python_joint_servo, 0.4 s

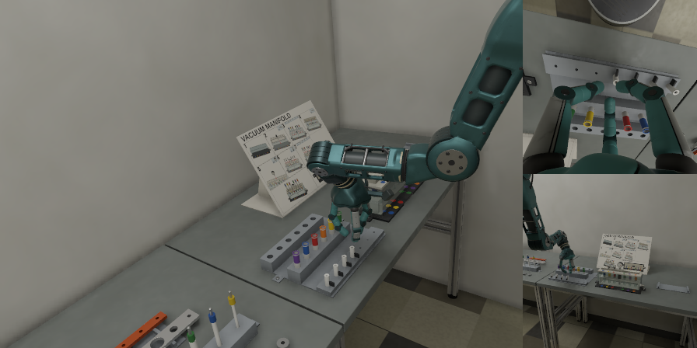R joints -37 13 79 -36 -113 -65, 382 155 83, 0 -1 -100, -7 100 0, 23, tips 0 -19 153, 17 10 153, -17 10 152. Torso joints 828. Base. Camera -324 682 674, 84 -36 -41, -45 -88 -15
arm.servo_j([-0.649, 0.227, 1.385, -0.625, -1.969, -1.133])
arm.gripper.move(0.023)
arm.move_thumb(0.000, -0.019, 0.153)
arm.move_index(0.017, 0.010, 0.153)
arm.move_middle(-0.017, 0.010, 0.152)
torso.move(0.828)
base.move(0.000, 0.000, 0.000)

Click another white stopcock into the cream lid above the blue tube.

arm.servo_j([-0.655, 0.289, 1.162, -0.505, -1.949, -0.846])
arm.gripper.move(0.022)
arm.move_thumb(0.000, -0.019, 0.152)
arm.move_index(0.017, 0.009, 0.153)
